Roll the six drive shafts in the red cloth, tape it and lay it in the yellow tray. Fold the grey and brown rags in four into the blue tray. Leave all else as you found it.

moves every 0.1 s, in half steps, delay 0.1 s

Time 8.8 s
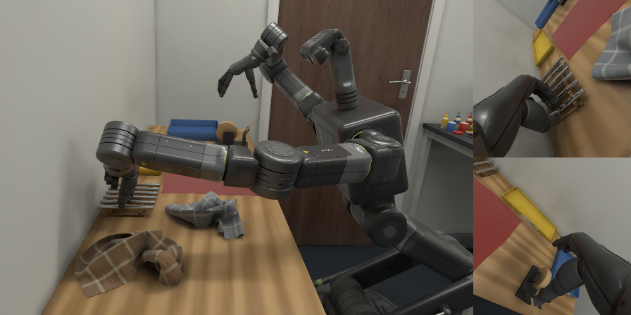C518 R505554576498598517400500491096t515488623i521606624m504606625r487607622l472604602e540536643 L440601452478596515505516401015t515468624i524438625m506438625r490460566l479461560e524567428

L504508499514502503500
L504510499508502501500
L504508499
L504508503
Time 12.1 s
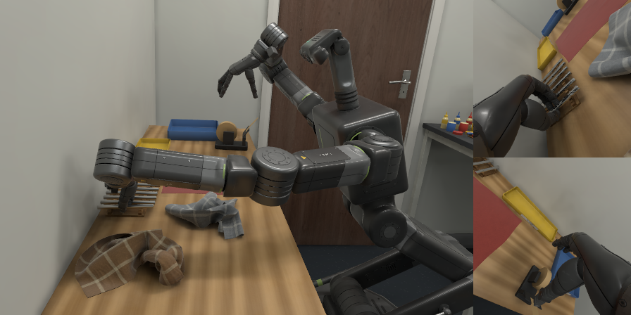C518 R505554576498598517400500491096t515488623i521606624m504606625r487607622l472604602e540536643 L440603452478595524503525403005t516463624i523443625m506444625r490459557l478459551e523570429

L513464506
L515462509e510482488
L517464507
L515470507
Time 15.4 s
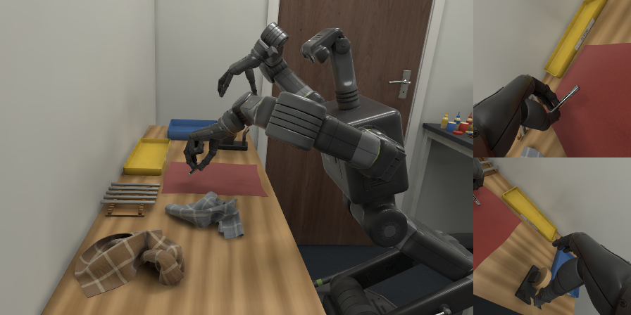C518 R505554577498598517400500491096t515488623i521606624m504606625r487607622l472604602e540536643 L479595506479597486594516469005t516463624i523443625m506444625r490458556l478458551e532541426

L540506546500468498500
L540506546500468498500
L536510539498470498500
L530512534498474498500e480490574
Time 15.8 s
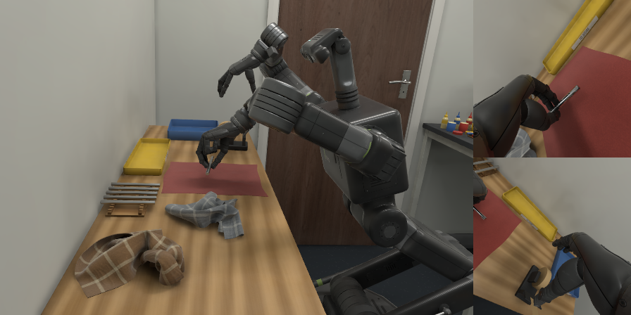C518 R505554577498598517400500491096t515488623i521606624m504606625r487607622l472604602e540536643 L487597515484597481599514492005t516463624i523443625m506444625r490458556l478458551e524537442

L522518524500482498500e486498554
L514522513500490500500
L506526503
L504526499
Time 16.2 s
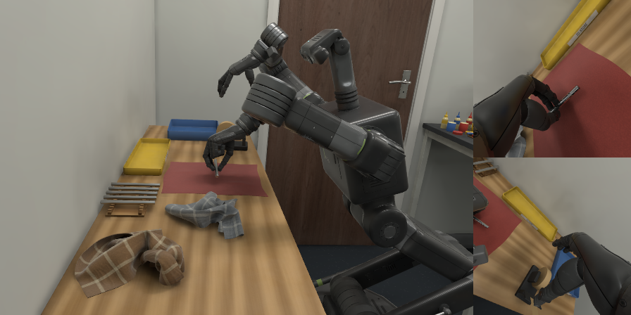C518 R505554577498598517400500491096t515488623i521606624m504606625r487607622l472604602e540536643 L491601520487597479599514503005t516463624i523443625m506444625r490458556l478458551e521537454

L502520498
L502512498
hold
hold
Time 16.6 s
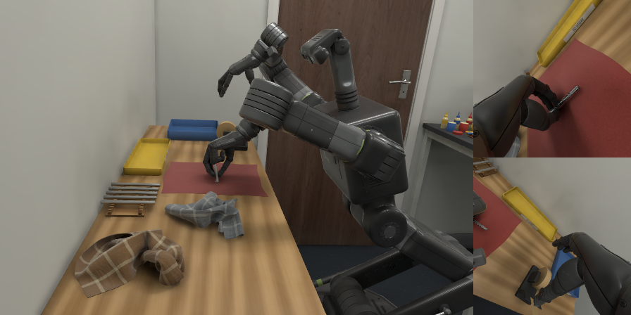C518 R505554577498598517400500491096t515488623i521606624m504606625r487607622l472604602e540536643 L491606520487597479599513503005t516463624i523443625m506444625r490458556l478458551e519539454

hold
hold
hold
L501498496
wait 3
L502500498
L502502498
hold
hold
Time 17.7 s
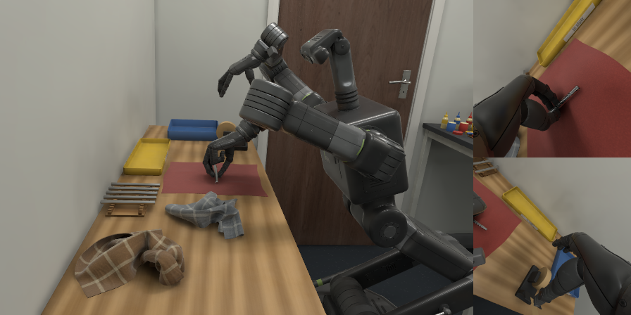C518 R505554577498598517400500491096t515488623i521606624m504606625r487607622l472604602e540536643 L491606520487597479599514503005t516463623i523443625m506444625r490458556l478458551e519540454

Lt500493498i499504499m500505498
Lt501500500i500501500m500501500
Lt500501500i500499500m500499500
L502502498t500502500i500499500m500498500
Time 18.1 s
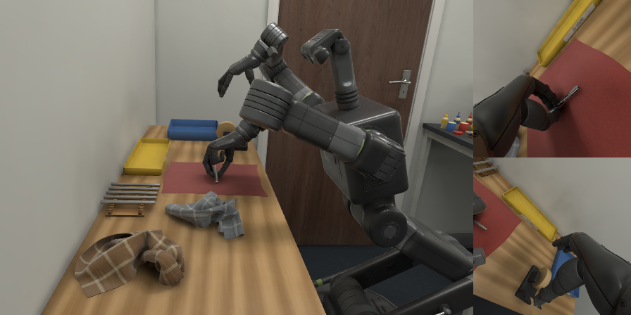C518 R505554577498598517400500491096t515488623i521606624m504606625r487607622l472604602e540536643 L491606520487597479599514503006t515463624i524442625m507443626r490458556l478458551e519540454

Lt500503500i500498499
Lm500499499
L502502498
Lt501503501i500500501
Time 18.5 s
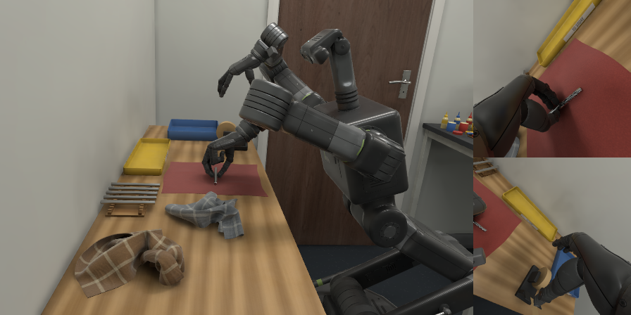C518 R505554577498598517400500491096t515488623i521606624m504606625r487607622l472604602e540536643 L491606520487597479599514503009t515464623i524440624m507441625r490458556l478458551e519540454

Lt501504501i500501500
Li500501500
Lt501505501
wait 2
L502496498t501505502
L504490499t501506502
L502478498
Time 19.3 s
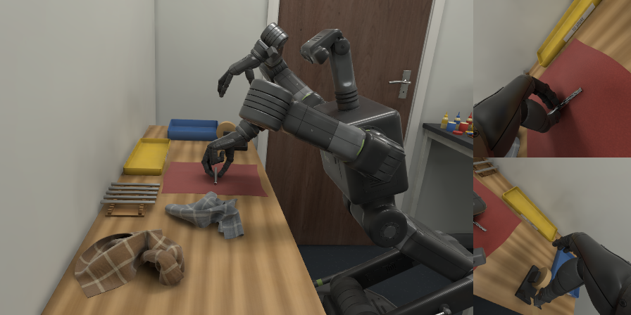C518 R505554577498598517400500491096t515488623i521606624m504606625r487607622l472604602e540536643 L491605520487597479599513503011t516467624i524440625m507440625r490458556l478458551e519540454

L502468498t500501500i500499500m500498500r500501502l500501501
L502464498t499498500r501503503l500501504
L502466498i500498501m500498501r500501506l500501503e511480498
L500472498l501501505
